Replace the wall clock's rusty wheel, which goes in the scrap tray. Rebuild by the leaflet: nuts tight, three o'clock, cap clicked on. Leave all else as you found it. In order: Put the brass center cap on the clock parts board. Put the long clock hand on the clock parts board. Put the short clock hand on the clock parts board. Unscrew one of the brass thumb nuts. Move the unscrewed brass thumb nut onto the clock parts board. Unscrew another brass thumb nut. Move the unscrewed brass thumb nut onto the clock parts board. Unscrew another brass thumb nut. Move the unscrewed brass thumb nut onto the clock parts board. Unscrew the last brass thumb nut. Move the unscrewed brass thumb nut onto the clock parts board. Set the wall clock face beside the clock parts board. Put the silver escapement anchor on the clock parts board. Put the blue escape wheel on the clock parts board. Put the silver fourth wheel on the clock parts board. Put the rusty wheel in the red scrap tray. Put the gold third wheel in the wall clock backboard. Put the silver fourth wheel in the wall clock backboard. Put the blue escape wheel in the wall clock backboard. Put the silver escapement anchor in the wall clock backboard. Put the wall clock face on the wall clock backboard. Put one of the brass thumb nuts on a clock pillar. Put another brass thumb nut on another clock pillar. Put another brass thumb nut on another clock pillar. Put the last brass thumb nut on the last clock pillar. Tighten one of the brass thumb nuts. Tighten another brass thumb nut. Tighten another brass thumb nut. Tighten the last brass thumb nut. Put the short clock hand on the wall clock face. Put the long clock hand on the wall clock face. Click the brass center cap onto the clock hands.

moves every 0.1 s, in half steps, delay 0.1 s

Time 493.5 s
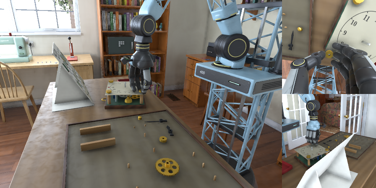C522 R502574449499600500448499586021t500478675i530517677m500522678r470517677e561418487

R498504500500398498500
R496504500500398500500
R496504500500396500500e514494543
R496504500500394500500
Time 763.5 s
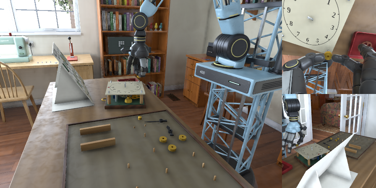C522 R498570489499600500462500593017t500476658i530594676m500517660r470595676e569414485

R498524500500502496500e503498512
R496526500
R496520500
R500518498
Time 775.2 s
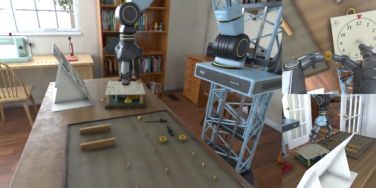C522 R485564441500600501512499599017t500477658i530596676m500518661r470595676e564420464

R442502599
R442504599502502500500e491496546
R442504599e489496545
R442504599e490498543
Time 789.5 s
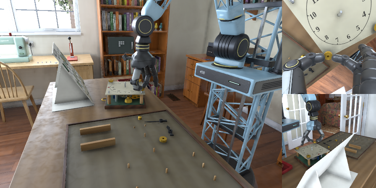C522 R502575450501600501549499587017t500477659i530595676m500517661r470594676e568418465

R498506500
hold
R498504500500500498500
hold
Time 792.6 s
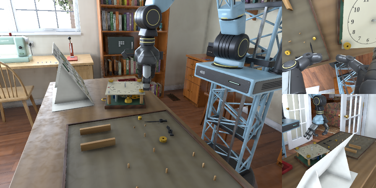C522 R507566430501600501494499600035t500470658i530624657m500529660r470623659e574416464

R524504391498412500500
R524502393498412500500
R524504393498412500500
R526504393496412500500
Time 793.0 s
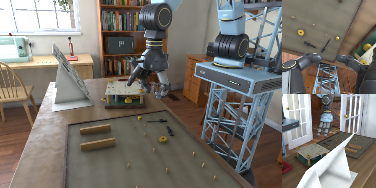C522 R512566409500600501437499577035t500470658i530624657m500529660r470623659e572418459

R524508393498414500500
R524526399498420500500
R519548409498428500500e473522474
R514572435498446500500
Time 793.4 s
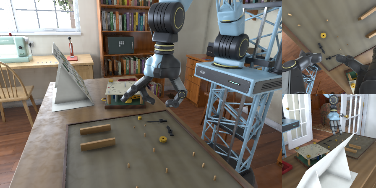C522 R518568388499600501404499528035t500470658i530624657m500529660r470623659e567422452

R506582462498468500500
R503574484498486498500
R498554494
R496530500
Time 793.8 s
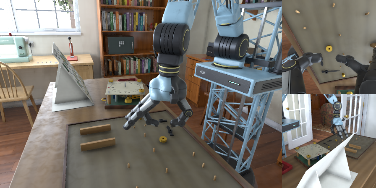C522 R520582378500600500400500500035t500470658i530624657m500529660r470623659e558430444

hold
hold
hold
hold
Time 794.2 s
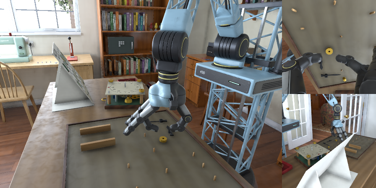C522 R520585378500600500400500500035t500470658i530624657m500529660r470623659e556432442

R496514500
R496526500
R494536500
R494534500
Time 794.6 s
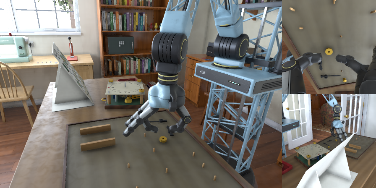C522 R520587378500600500400500500035t500470658i530624657m500529660r470623659e555433441

R496532500
R498528498
hold
R498508500
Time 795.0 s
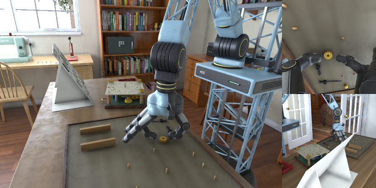C522 R519593378500600500400500500035t500470658i530624657m500529660r470623659e553436439

hold
R498504500t500503500m500497500r500502498
Rt500505500m500495500
hold
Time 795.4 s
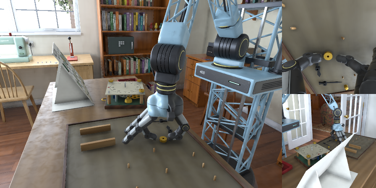C522 R519594378500600500400500500035t500470658i530624657m500528660r470623659e553436438

Rt500504500m500495500
Rm500495500
Rt500503500m500495500
Rt500503500m500495500
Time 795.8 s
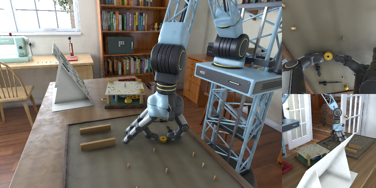C522 R520594378500600500400500500024t500475658i530624657m500522660r470622659e553436438

Rt500504500m500495500
Rt500499500m500495500
Rt500500499i500499501m500498499r500502498
Rt500502498i500496504m500496497r500499500
Ri500494505r500498502
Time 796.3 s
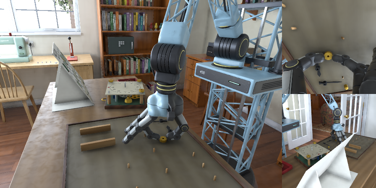C522 R519594378500600499400500500019t500476658i530624657m500518661r470622660e553436439

Rt500504498i500492506m500495498r500497502
Rt500504499i500492506r500499501
Ri500493505
Ri500494504r500501499
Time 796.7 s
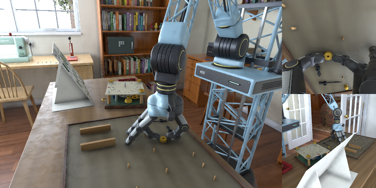C522 R520594378500600500400500500018t500476658i530616663m500517659r470615665e553436439

R498500498i500495503
R498490498
R498482498r500498501
R498480500t500504498i500498502m500494497r500496503
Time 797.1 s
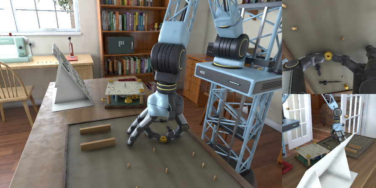C522 R520593378500600500400500500017t500477658i530610668m500517660r470616664e553436439

R498486500t500505498i500496503m500493497r500494504
R498494500i500494504m500492497r500492505
Rt500506497i500492504m500491496r500493504
Ri500493504m500490496r500492505
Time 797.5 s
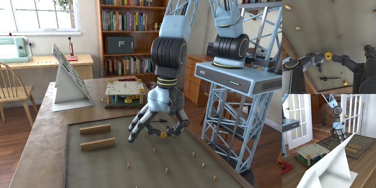C522 R520589378500600499400500500017t500477658i530607670m500518660r470610668e555434440

Rt500507497i500493504r500492505
R498500498i500494503r500492504
R496486500
R496466502
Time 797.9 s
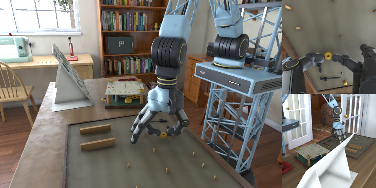C522 R520589378500600500400500500017t500477658i530598675m500517661r470601674e555434441

R489438509500498500500i500498501m500490495r500496501
R483416517500494500500
R468412534500490500500
R455422550500486500500
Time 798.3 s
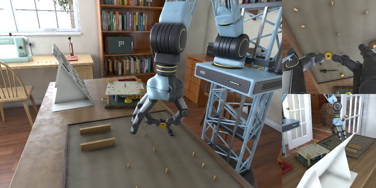C522 R518578380500600499400500498017t500477658i530595676m500518661r470595676e559428447

R440442567500482500500
R432462576500480500500
R427482584502478498500
R425496584502478498500
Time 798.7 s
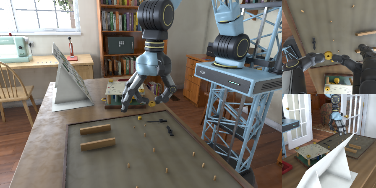C522 R508564393499600499401499487017t500477658i530595676m500518661r470594676e561423459

R423502584500476500500e495488560
R425504586500476502500e495490560
R425504588500478502500
R427504584500478500500
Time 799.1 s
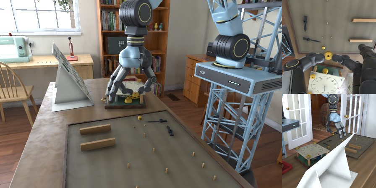C522 R493563410499600499405499470017t500477658i530595676m500518661r470594676e556423469

R425502584500478500500
R425502586502476500500
R423502586502476502500
R425506586500478502500
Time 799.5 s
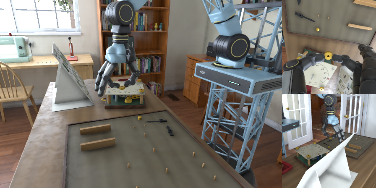C522 R478563427499600499411499455017t500477658i530595676m500518661r470594676e550425477

R429510580500480502500
R440520571500482500500
R459532544500488500500
R479538521500494500500
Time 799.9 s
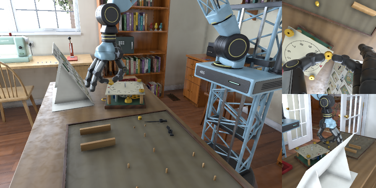C522 R465565443499600498418498442017t500477658i530595676m500518661r470594676e543429486

R494528504
hold
hold
hold
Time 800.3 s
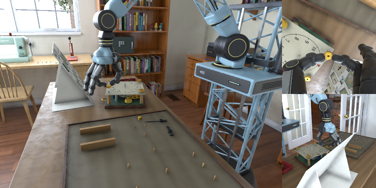C522 R463570446499600498420498440017t500477658i530595676m500518661r470594676e540431487

hold
R496514500500500502500
R498522500500500504500
R498526500
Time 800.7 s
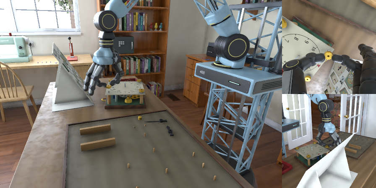C522 R462571446498600498420497440017t500477658i530595676m500518661r470594676e540431486

R498520500t500506497m500489494
R498518500
R498518498
R498514498
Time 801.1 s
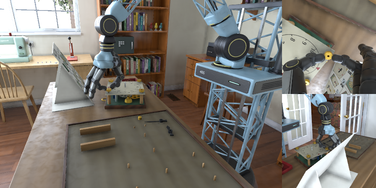C522 R462575446497600498420497440017t500477658i530595676m500517661r470594676e539432486

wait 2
Rt500504498m500492495
Rt500501500m500497499
Rt500499500m500501500
hold
Rt500498500m500502500
Rt500497500i500507497m500504500r500507497
Rt500495500i500517491m500507500r500515492
Rt500492500i500520488m500509500r500522488
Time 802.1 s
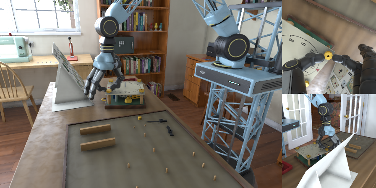C522 R462575446497600498420497440020t500475659i530596676m500519661r470595675e538433486

Rt500494499i500519487r500517489
Rt500497499i500514489m500505499r500513491
Ri500510492r500510492
Ri500506495
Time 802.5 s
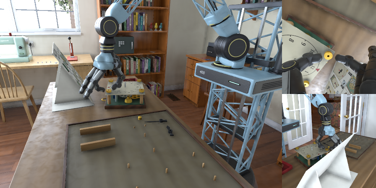C522 R462575446497600498420497440035t500469658i530618662m500528661r470616663e538433486

hold
hold
Ri500501499r500501499
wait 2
R498490498
R498476498
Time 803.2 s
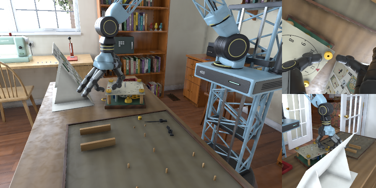C522 R462575446497600498420497440036t500469657i530624657m500529660r470624657e538433486

R498458500
R498450500
R496454500502500496500
R498466500504500494500
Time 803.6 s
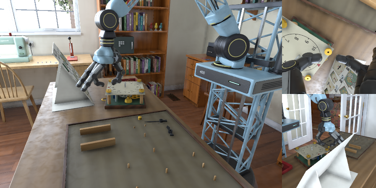C522 R463568446497600498420496440036t500469657i530624657m500529660r470624657e542430486

R496486500
hold
R498502500
hold
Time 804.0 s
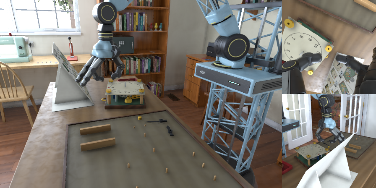C522 R463563446499600500420499440036t500469657i530624657m500529660r470624657e543429486

hold
Rt500498503i500499501m500502502r500499501
Rt500486513i500491508m500515513r500491508
Rt500464521i500479515m500538520r500479515
Rt500450517i500471519m500547517r500473518
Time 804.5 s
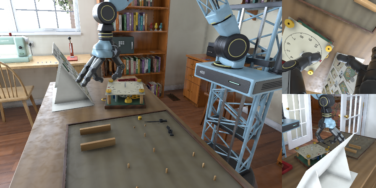C522 R463563446499600500420499440051t500462665i530620661m500538668r470621661e543429486

Rt500455507i500474514m500541506r500478513
Rt500472500i500484508r500484508
Rt500483497m500514498
Rt500492498
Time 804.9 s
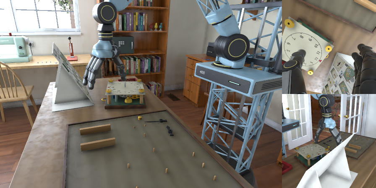C522 R463563446499600500420500440148t500413678i530592677m500584679r470594677e543429486

hold
R498504498500490500500t500502499i500496500m500496499r500495500e521484519
R498504498500472500500t500506500i500493500m500491500r500492500e519486525
R496504500500446500500t500509500i500490500m500489500r500490500
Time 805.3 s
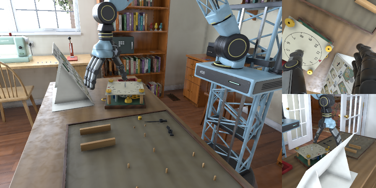C522 R463563446499600500423499437152t500410676i530588678m500587679r470588679e543429487

R498504500500420500500t500510499i500490499m500490499r500490499
R498504498500404500500t500509499i500490499m500490499r500490499
R498504500500398498500t500508499i500490499m500490499r500490499
R498502500500398498500t500507500i500489500m500490500r500490500
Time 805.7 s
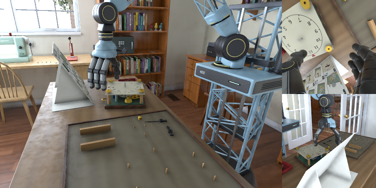C522 R463563446499600500469500405129t500421676i530575678m500574678r470575678e541430492

R498504500500398500500t500507500i500489500m500489500r500489500
R498504498500400500500t500507500i500489501m500489501r500489501
R498504498500400500500t500508499i500489500m500488500r500488500
R496504498500400500500t500508499i500488500m500488500r500488500e507500552
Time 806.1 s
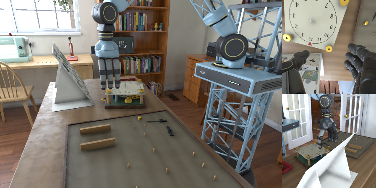C522 R463563446500600500539500408108t500429676i530562678m500561678r470562678e538433500

R498506500500398500500t500509500i500488500m500489500r500488500
R498508500500398500500t500509500i500488500m500489500r500489500
R498510498500400500500t500510500i500488500m500489500r500489500
R498512498500408500500t500511500i500488500m500488500r500488500
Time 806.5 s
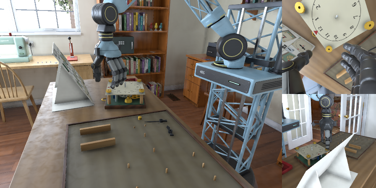C522 R463564446499600500590501456086t500438676i530548678m500548678r470548678e535437509

R498520500500436500500t500511500i500488500m500488500r500488500
R498526498500466500500t500510500i500488500m500488500r500488500
R498520498t500511500i500490500m500495500r500489500
Rt500511500i500495500m500495500r500495500
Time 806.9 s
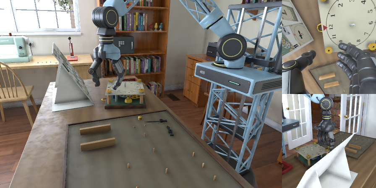C522 R463567446499600500600501495060t500450676i530534678m500534678r470535678e531441514

Rt500512500i500496500m500496500r500496500
Rt500512500i500498500
Rt500504500i500499500m500499500r500499500
Rt500502500i500498500m500497500r500497500
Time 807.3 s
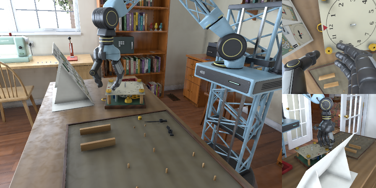C522 R463567446499600500600501494044t500462676i530529678m500530678r470529678e531441514

Rt500502500i500499500m500499500r500499500
Rt500505500
Rt500505500i500501500r500501500
R496510498t500502500i500499500r500500499
R496522500t500504499i500498500m500498500r500498500
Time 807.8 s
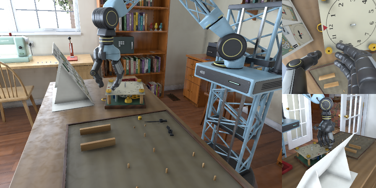C522 R463567446499600500600501494038t500467676i530529678m500528678r470528678e531441514

R496532500t500502500i500501500m500501500r500501500
R496534500t500501500i500500501m500499500
R498526498t500503500i500497500m500497500r500498500
Rt500506500i500493500m500495500r500493500
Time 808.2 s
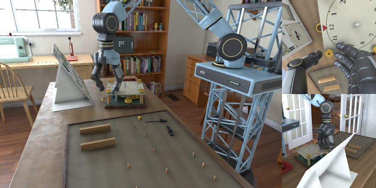C522 R463573446499600500600501494036t500468676i530528678m500528678r470529678e529444514

Rt500509500i500494500m500495500r500490500
Rt500505500i500495500m500495500r500495500
Rt500505500i500495500m500495500r500495500
Rt500501500i500499500m500499500r500501500
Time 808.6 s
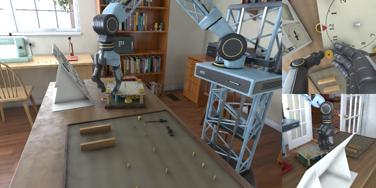C522 R463573446499600500600501494023t500475676i530521678m500522678r470521678e528444514

Rt500503499i500499499m500499499r500499500
Rt500506498i500499499m500497499r500498499
Rt500507498i500497499r500497499
Rt500507498m500496499
Rt500507498m500495499r500497500
R498504500500502498500i500498500
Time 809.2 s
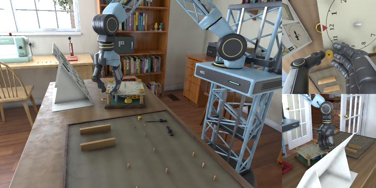C522 R463573446499600500600501494022t500477676i530518677m500522678r470518677e528444514

R498504500500506498500r500498500
R498504500500512500500t500507498m500494499
R498502498500526500500m500493498
R498502498500544500500i500499500r500499500
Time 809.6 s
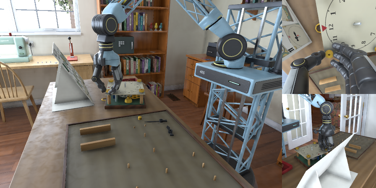C522 R463573446500600500600500490021t500478675i530516677m500522678r470516677e528444513

R498504498500566500500e533466484
R498504498500584500500
R498504500500596500500t500507498
R498502498500604500500
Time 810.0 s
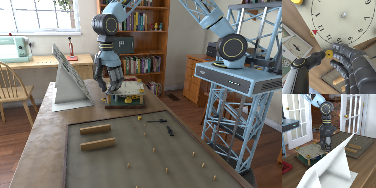C522 R463573446500600500587500450021t500478676i530516677m500522678r470515677e530441509

R498504498500606500500
R498504498500606500500
R498504498500604500500
R498502498500604500500
